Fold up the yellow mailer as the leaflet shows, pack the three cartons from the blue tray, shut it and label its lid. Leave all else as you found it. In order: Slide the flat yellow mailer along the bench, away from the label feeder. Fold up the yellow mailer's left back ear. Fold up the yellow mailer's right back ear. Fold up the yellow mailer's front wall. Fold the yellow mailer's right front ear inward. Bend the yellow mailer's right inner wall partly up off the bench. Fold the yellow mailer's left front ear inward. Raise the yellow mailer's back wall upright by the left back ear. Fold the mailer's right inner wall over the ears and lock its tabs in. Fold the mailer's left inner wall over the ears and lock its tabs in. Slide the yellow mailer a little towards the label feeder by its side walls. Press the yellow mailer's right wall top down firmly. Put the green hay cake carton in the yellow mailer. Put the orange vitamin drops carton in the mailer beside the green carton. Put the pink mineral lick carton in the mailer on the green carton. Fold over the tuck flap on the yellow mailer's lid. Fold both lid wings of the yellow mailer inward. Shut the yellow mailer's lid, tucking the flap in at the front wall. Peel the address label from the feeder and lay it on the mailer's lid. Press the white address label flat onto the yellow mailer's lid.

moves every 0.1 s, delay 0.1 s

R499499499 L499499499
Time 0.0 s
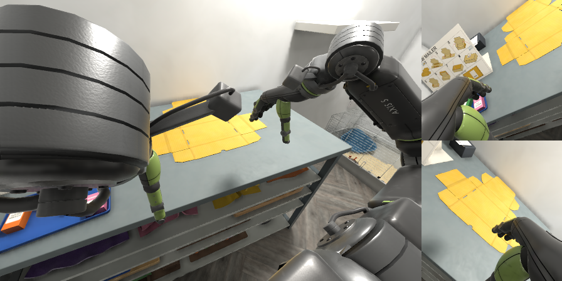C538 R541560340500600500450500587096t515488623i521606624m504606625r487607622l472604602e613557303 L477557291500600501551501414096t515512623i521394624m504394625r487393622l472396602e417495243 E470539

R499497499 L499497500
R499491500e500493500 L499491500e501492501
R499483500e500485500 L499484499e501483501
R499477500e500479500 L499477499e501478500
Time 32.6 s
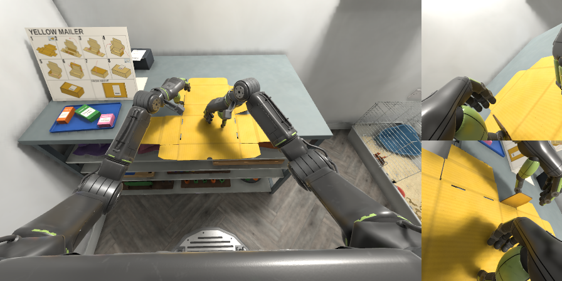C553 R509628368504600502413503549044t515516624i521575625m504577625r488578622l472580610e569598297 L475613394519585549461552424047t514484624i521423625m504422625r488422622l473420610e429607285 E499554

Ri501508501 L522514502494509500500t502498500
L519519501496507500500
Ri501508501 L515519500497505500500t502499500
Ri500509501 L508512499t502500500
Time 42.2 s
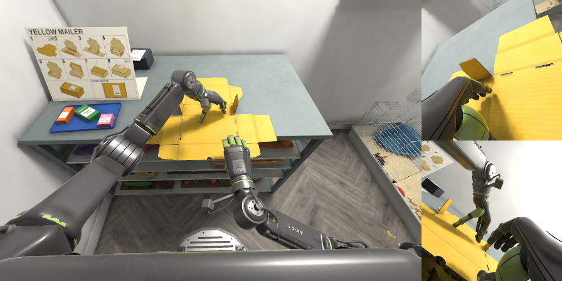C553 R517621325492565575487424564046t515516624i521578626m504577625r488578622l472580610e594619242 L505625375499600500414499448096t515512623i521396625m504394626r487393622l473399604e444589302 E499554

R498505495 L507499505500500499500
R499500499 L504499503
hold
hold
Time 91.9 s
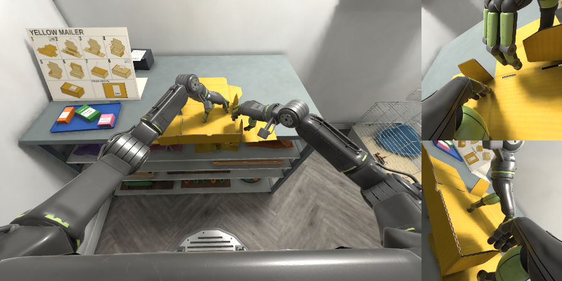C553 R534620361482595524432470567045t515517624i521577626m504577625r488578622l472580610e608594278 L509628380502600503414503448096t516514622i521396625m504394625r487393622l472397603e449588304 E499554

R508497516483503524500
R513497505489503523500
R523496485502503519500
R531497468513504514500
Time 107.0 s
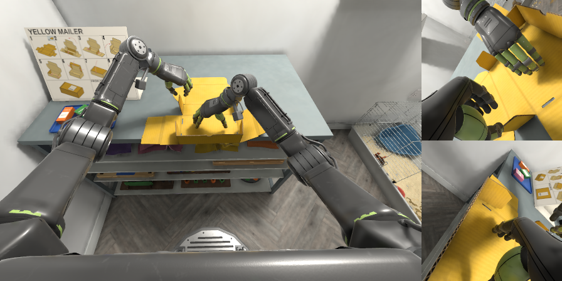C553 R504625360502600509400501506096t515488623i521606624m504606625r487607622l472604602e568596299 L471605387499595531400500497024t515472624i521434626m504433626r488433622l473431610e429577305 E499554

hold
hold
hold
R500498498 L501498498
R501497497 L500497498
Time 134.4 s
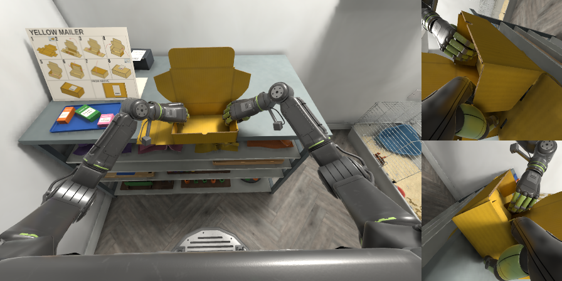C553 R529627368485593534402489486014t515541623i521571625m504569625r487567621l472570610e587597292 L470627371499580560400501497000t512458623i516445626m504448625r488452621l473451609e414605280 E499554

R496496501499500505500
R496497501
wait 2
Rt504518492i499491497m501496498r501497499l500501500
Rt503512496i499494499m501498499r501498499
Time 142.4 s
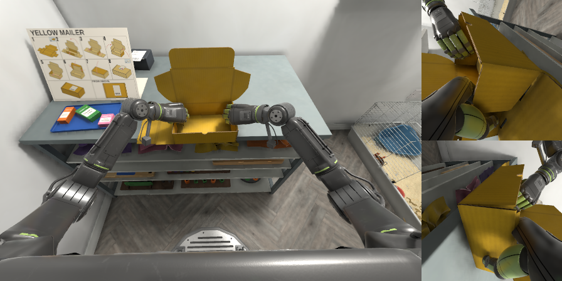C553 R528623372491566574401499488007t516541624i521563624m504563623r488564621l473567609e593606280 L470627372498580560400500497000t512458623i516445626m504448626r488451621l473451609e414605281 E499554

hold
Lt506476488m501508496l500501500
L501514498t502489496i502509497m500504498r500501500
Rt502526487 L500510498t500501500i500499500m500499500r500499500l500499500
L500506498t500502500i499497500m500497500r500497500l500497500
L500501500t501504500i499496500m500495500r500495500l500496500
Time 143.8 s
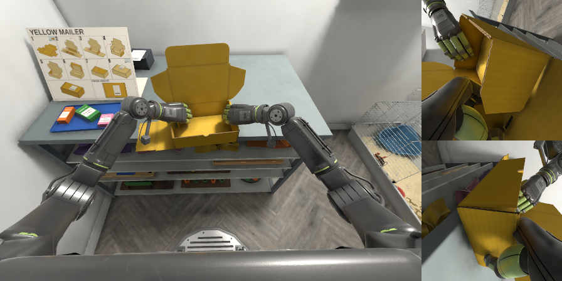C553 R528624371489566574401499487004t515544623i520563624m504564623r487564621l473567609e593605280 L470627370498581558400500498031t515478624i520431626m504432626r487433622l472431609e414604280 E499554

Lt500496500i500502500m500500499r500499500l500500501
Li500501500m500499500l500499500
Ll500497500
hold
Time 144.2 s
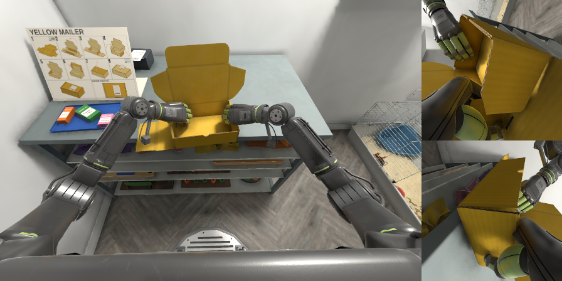C553 R528624371489566574401499487004t515544623i520563624m504564623r487564621l473567609e593605280 L470626370498581558400500498025t515473624i521433626m504433625r487432622l473431609e414604281 E499554

Rt503521490i500495498m500498499 Lt499500500
R500516500t503517492i500497499m500499500r500499500
R500518500t502514494i500498499
R500519499t502512495i500499500m500500501
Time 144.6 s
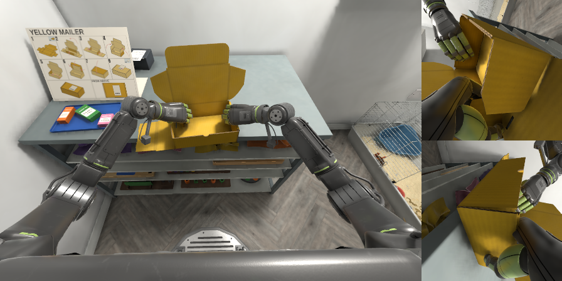C553 R528624371489566574401499487005t515544623i521564624m504564623r487564621l473567609e593606280 L470626370498581558400500498026t515474625i521433625m504433625r487432622l473430609e414604281 E499554

R500520499t502511496i501500500
R500520500t502510496
Rt502509497
Ri499501500r500499500
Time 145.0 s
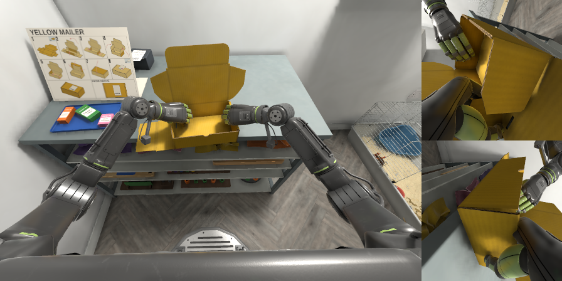C553 R528624372489566574401499487006t514544623i521565624m504565624r487564621l473567609e593606280 L470626370498581558400500498026t515474625i521433625m504433625r487432622l473430609e414604281 E499554

Rm501500500
Rt502509497
hold
Rt502508497
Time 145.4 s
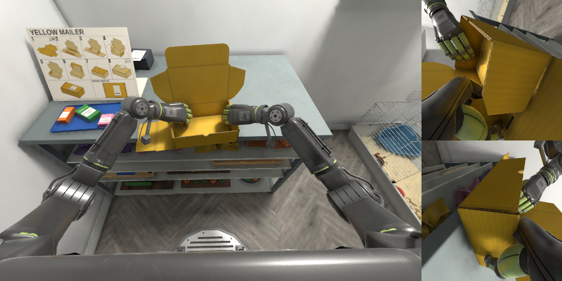C553 R528624372489566574401498487007t514543623i520565624m505565624r487565621l473567609e593606280 L470626370498581558400500498026t515474625i521433625m504433625r487432622l473430609e414604281 E499554

Rm499500500 Ll499500500
hold
Ll499501500
hold
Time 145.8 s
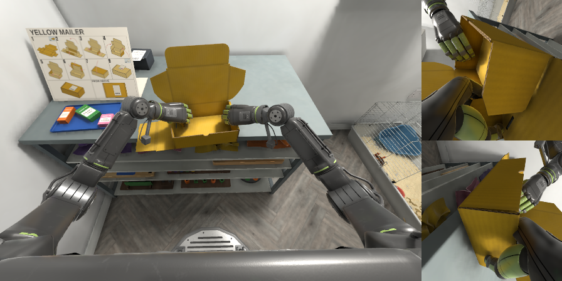C553 R528624372489566574401499487007t513543623i520565624m504565624r487565621l473567609e593606280 L470626370498581558400500498026t515474625i521433625m504433625r487432622l473430609e414604281 E499554

Lt499500499
hold
hold
hold
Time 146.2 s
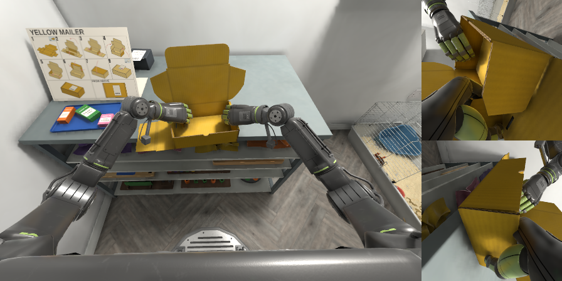C553 R528624372489566574401499487007t513543623i520565624m504565624r487565621l473567609e593606280 L470626370498581558400500498026t515474624i521433625m504433625r487432622l473430609e414604281 E499554

R500518500 Lt499499500
R500513500t503505498i500502500m500501500l499501500
R500507500t502504499i501503501
R500501500t502503499m500502500
R500496499t502502500i500502501 Lt499499501l498501500
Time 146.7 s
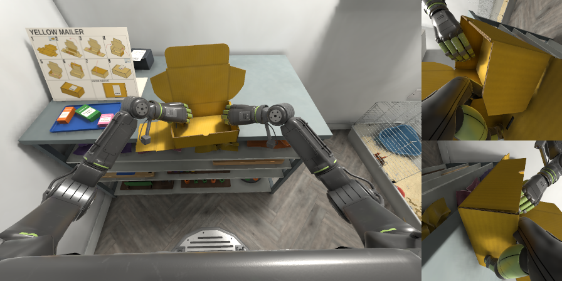C553 R528624371490566574401499487008t514543623i520567624m504566624r487564621l472568609e593605279 L470626370498581558400500498026t515474624i521433625m504433625r487432622l473430609e414604280 E499554

R500496499t501502500r501500500
Ri500501500
Rt500502499 Lt500499500
L500499498t501499500l499500500
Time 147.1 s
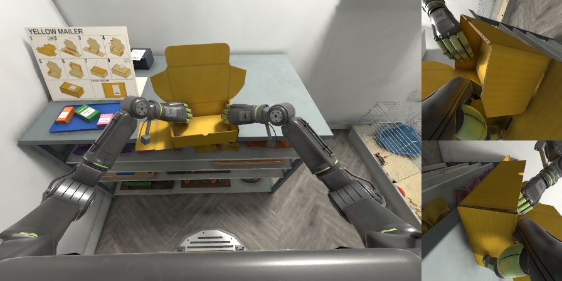C553 R528623370489565575401500486011t516542624i521569625m504567624r488564621l472568609e594605278 L470627370498582558400500498026t514474625i521433625m504433625r487432622l472431609e414604279 E499554

Rr499500500
Lt501499499l500499500
R501498498t499502500
Ll501500500
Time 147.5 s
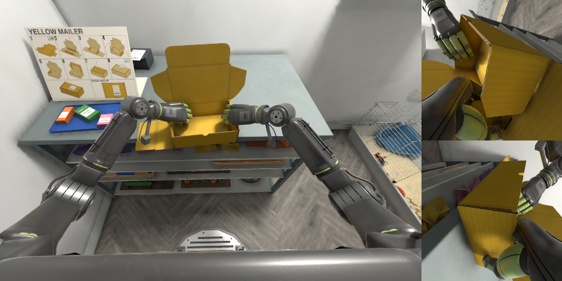C553 R528623370489564576401500486012t516542624i521569625m504567624r488564621l472568609e594605278 L470627370498582558400500498026t514474625i521433625m504433625r487432622l472431609e414604279 E499554

R500498498 Ll501500500
hold
R500499499500500500500
Lt501500500
Rt500504498i500499500m500499500 L499493498
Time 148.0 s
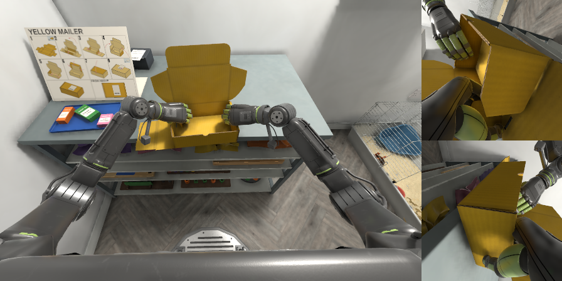C553 R528622370489564576401500486012t516542624i521569625m504567624r487564621l472568609e594605277 L470627370498582558400500498025t515473624i521433625m504433625r487432622l473430609e414604279 E499554

Rt500505498i500498500r500499500 L497480495
L494468491501498500500
L494463486501496500500t499500500
L494465482500495499500
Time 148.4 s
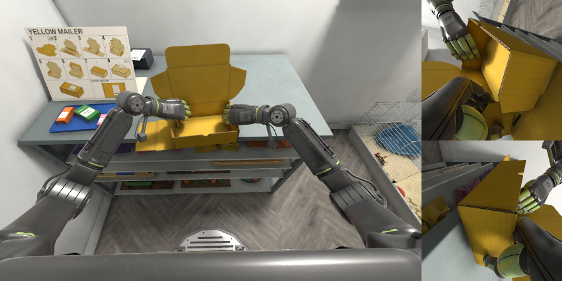C553 R528623370489564576401500486009t516543624i521568625m504567624r487565622l472568609e594605277 L469619368498581558400500496026t516474624i521433625m504433625r487432622l473430609e411603279 E499554

L492468481498495495500
R500498498500501500500 L488473483497497491500
R500498498500503500500 L485480487496500487500
R501499498500505501500 L484486490495502485500
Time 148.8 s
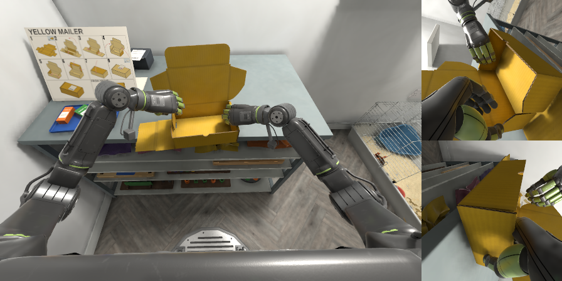C553 R528622370490564576401500487009t516543624i521568625m504567624r487565622l472568609e594606277 L465605360500582557401507490026t515474624i521433625m504433625r487432622l473430609e405600277 E499554

R501499498500505501500t500505498i500499500m500499500 L484489491494503485500
R501498498501505500500t500507498 L486491492495502487500
R502498497500506500500t500508497i500498499m500498500 L493495496
R502499497500505500500t500509496i500497499r500497499
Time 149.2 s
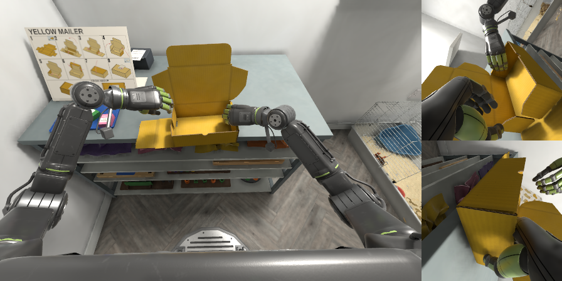C553 R529622370494564576400500493008t516544623i521567625m504567625r487565622l472568609e594607276 L460601356518585550404526491026t515474624i521433625m504433625r487432622l473430609e401600272 E499554

Rt501510496m500497499 L501499499500500500500
Rt501510496
Rr501497499
hold
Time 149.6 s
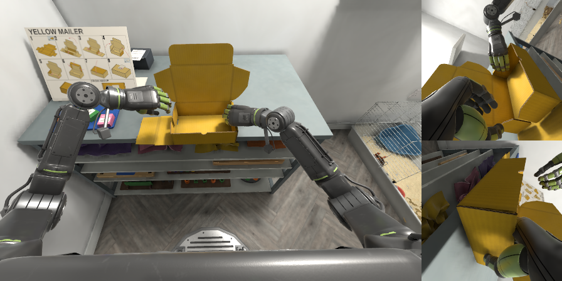C553 R529622369499564577400500498006t516545623i521566624m504566625r487565622l472568609e594608275 L459600356521584549405529491026t515474624i521433625m504433625r487432622l473430609e401601272 E499554

hold
hold
L501498498
L501497497
Rr500498499
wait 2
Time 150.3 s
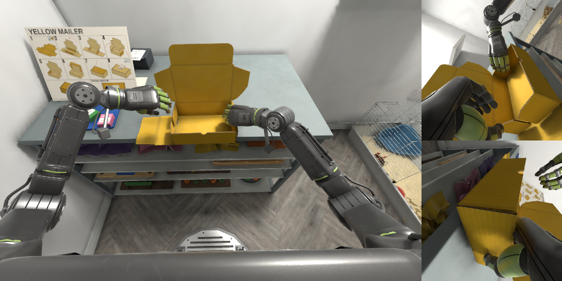C553 R529622369499564577400500498006t516545623i521566624m504566625r488565621l472568609e594608275 L459600355521584549405529491026t515474624i521433625m504433625r487432622l473430609e401600271 E499554

Rt500505498i500499500m500499500r500499500 L483506490500489494500t500510500i500490500m500490500r500490500l500490500
Rt500499500i500499500m500499500r500499500 L467513481500478488500
Rt500498500i500502500m500502500r500502500l500502500 L460515476500474487500
Rt500496500i500504500m500504500r500504500l500505500 L461514477500474487500e498517438
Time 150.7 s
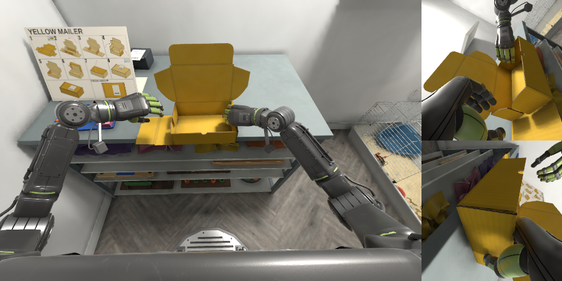C553 R529622369499564577400500498007t516544623i521566625m504566625r488566622l472568609e594608275 L451603351520583552410537476039t515480624i521426625m504426625r487425622l473423609e397604259 E499554

Rt500483500i500512500m500510500r500511500l500511500 L464516479500475486500
R500498500t499474501i500516501m500514501r500511500l500513500 L468521481500477486500
R497490500499495500500i500510501m500509501l500507500 L480530483501485486500
R493479498497490500500i500502500m500502500r500503500 L492540486504493485500
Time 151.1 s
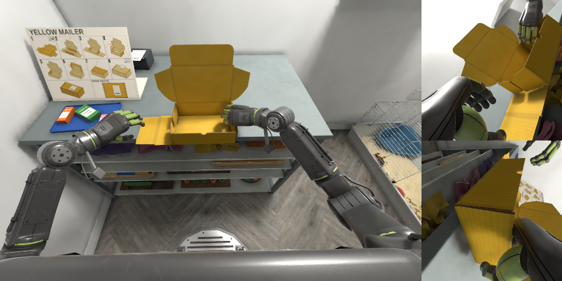C553 R529622369498564577400500497038t515525624i521579625m504577625r488576622l472580609e594608275 L434612342517578560439556445045t515483624i521423625m504423625r487422622l473420609e399612234 E499554

R492468493490493499500i500496500 L500545489505499485500e533518474
R490463488482498498500 L504542492505502487500
R481471489477503498500 L505524495504502493500
R473483493475506498500
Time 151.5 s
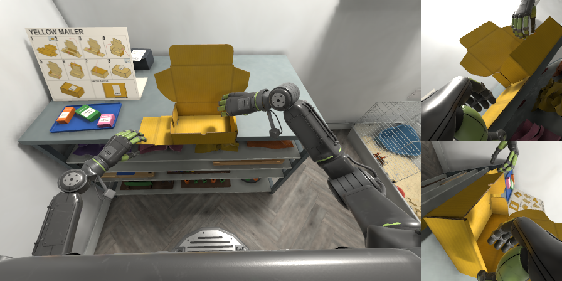C553 R524609366493578563401500490046t515516624i521577625m504577625r488578622l472580609e593600285 L435630338532569565453571448045t515483624i521423625m504423625r487422622l473420609e413619222 E499554

R466493497474507499500
R464499499475507499500 L500499500
R468509498479506499500
R475520497483506498500
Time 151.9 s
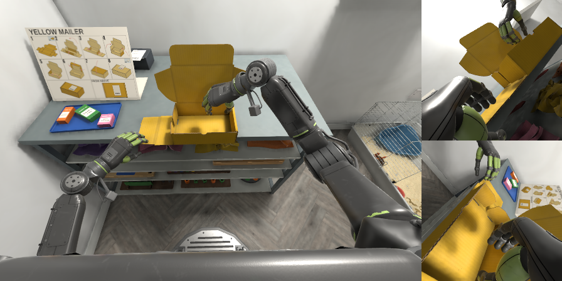C553 R509608363499596528400499500046t515516624i521577625m504577625r488578622l472580609e578592299 L435631338532568566453572449045t515483624i521423625m504423625r487422622l473420609e415620221 E499554

R487530497489504499500
R496533497495502499500
R500522498
R500506499
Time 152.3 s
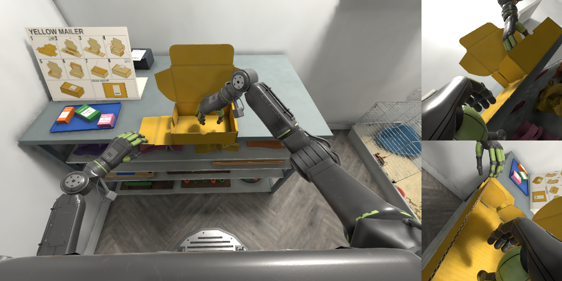C553 R504621361503599514400502505046t515516624i521577625m504577625r488578622l472580609e570593301 L435631338532568566453572449045t515483624i521423625m504423625r487422622l473420609e415620221 E499554

R501500499
hold
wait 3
R502498500
hold
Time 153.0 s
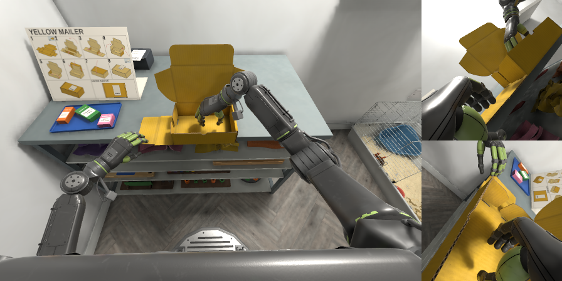C553 R504622362503599514400502505046t515516624i521577625m504577625r488578622l472580609e570594300 L435631338532568566453572449045t515483624i521423625m504423625r487422622l473420609e415620221 E499554

R501499499
hold
hold
R503509500
R504519501
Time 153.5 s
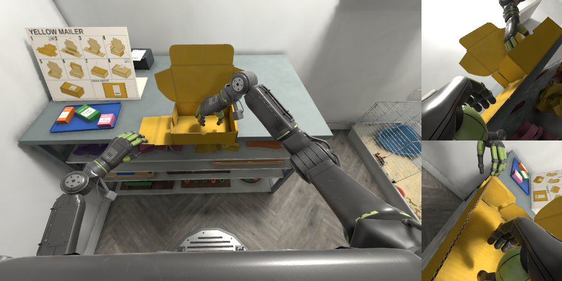C553 R504622362503599514400502505046t515516624i521577625m504577625r488578622l472580609e570594300 L435631338532568566453572449045t515483624i521423625m504423625r487422622l473420609e415620221 E499554

R503521500
R501516499 L501499501
R501510499 L503498509
R502510499499500499500 L505498519
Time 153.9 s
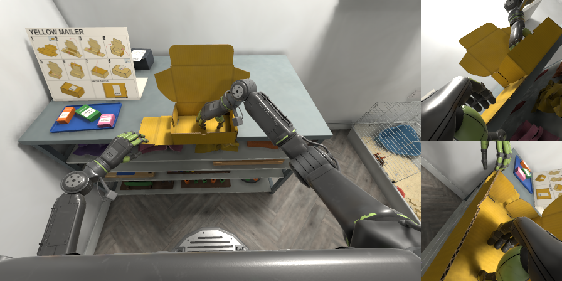C553 R504628363501599515400500505044t515516624i521575625m504577625r488578622l472580609e570597299 L435631339532568566453572449045t515483624i521423625m504423625r487422622l473420609e415620222 E499554

Ri500503501 L505498524500501500500
R503509500i501504501 L505496523
Ri501505501 L505484516
L504470508499500502500
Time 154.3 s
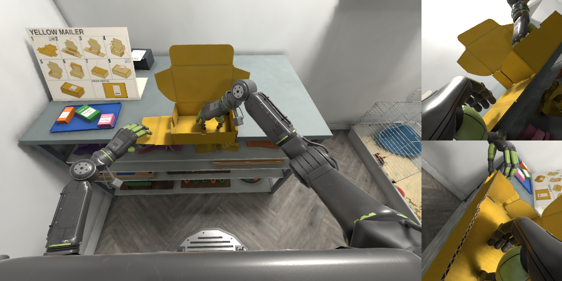C553 R504628363500599514400500505044t515516624i521574624m504577625r488578622l472580609e570597299 L437629348533568565452572450046t515484624i521423625m504423625r487422622l473420609e414621231 E499554

R503509499i501506502 L506463505499502504500
Ri501506502 L510463505499503505500
Ri501507502 L515466505498503505500
L519467505497504506500
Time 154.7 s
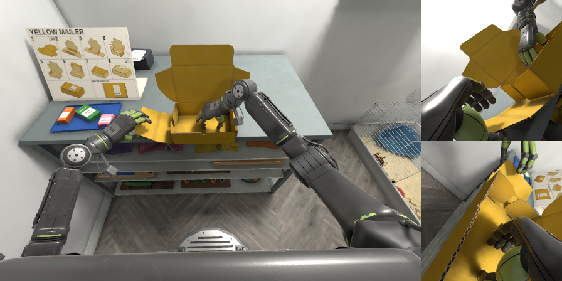C553 R504628363500599515400499505045t515516624i521575625m504577625r488578622l472580609e570597299 L440614350531571563447568450047t516485624i521423625m504423625r487422622l473420609e406617237 E499554

Ri501508501 L523470505497504507500t498497500
L526473505497504507500
Ri501508501 L530476504497504507500
L532480503498504508500
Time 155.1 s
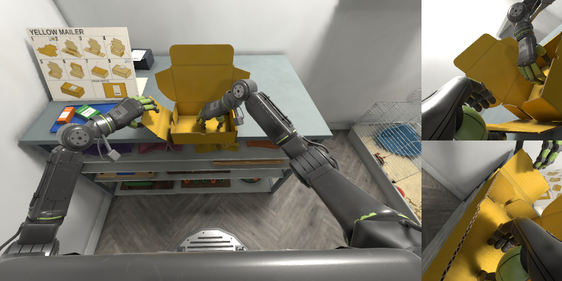C553 R505628363500599515400499505045t515516624i521575625m504577625r488578622l472580609e570597299 L449603352527576559438561450047t514485624i521423625m504423625r487422622l473420609e401612248 E499554

Ri501509501 L535484502498504508500t500497500
L533487501498503507500e514499529
L520492500499502504500t501497500
Ri501509501 L504498500t501497500
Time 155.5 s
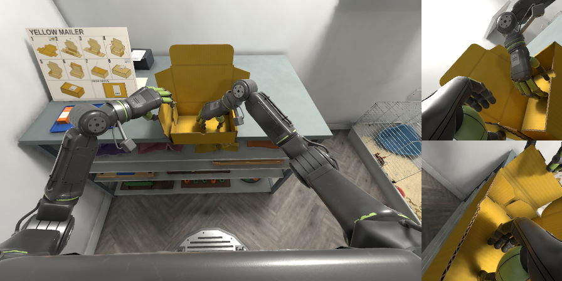C553 R504628363500599515400499505045t515516624i521576625m504577625r488578622l472580609e570597299 L464595353520581555428550452046t514484624i521423625m504423625r487422622l473420609e405610261 E499554

Ri501509501 L482506499501498496500
L464512498502496491500
Ri501509501 L457516496503496490500t502499500
Ri501510501 L457513495503497491500e488501464
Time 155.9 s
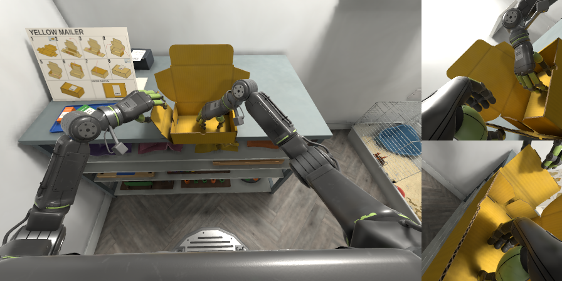C553 R505628363500599514400499505045t515516624i521576625m504577625r488578622l472580609e570597299 L454599352525578557434557451044t514482624i521423625m504423625r487422622l473420609e402611255 E499554

L459499493
L465485493499500500500t500501500
L479486496t499502500
L494496499499501501500
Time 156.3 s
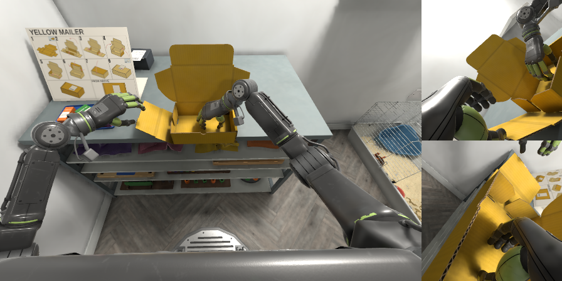C553 R505628363500599515400499505045t515516624i521576625m504577625r488578622l472580609e570597299 L438597349528576559438561450044t516482624i521423625m504423625r487422622l473420609e395607245 E499554

hold
Ri501511500
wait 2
Ri501511501 L501500501
L501501502
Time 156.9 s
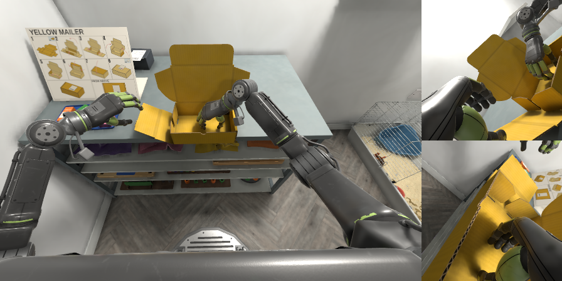C553 R505628363500599515400499505046t515516624i521577625m504577625r488578622l472580609e570597299 L437597349528576558438560450046t515484625i521423625m504423625r487422622l473420609e394606245 E499554

hold
hold
L500499500
hold
Ri501511502 L496502501496499498500t500497500i500502500r500502500l500502500
